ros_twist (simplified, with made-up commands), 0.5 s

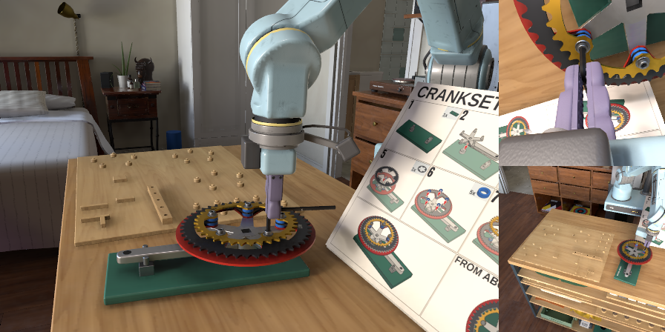R 606 241 943, 1 -1 -100, -21 -98 0, 4. Base. Camera 822 714 1156, -34 -89 -29, -93 35 1

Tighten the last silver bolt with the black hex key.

twist: {linear: {x: 0.009, y: 0.006, z: -0.001}, angular: {x: -0.01, y: 0.00, z: -1.85}}
gripper: {position: 0.000}
cmd_vel: {linear: {x: 0.000, y: 0.000}, angular: {z: 0.000}}
